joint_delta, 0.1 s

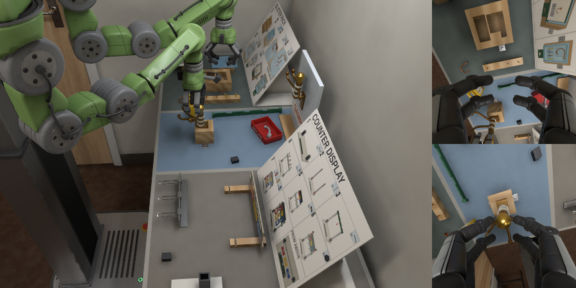R joints -48 0 69 38 129 136 -79, 399 156 146, 0 0 -100, -24 -97 0, 32, tips 18 -24 146, 18 24 147, -18 24 146, -18 -24 147. L joints 23 -1 69 46 63 -151 -152, 507 376 181, 0 0 -100, 98 -21 0, 32, tips 18 24 130, 18 -24 130, -18 -24 131, -18 24 130. Torso joints 733. Base. Camera 423 -817 887, 3 72 -69, 100 -5 0

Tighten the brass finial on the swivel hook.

R508469558457519472218501t500500500i500500500m500499500r500500500 L500500500500500500500499t500500500i500500500m500500500r500500500 B500500500
